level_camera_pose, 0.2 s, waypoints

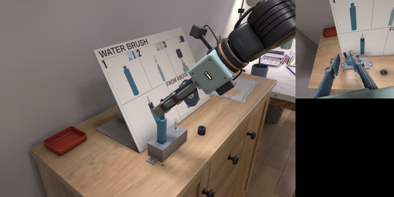R 38 262 489, -61 72 33, 48 0 88, 34. Base. Camera 417, -1 45 89, 100 2 0
R509565372439572533548500588034 B500500500

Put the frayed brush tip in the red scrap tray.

R509566372439572533548500588034
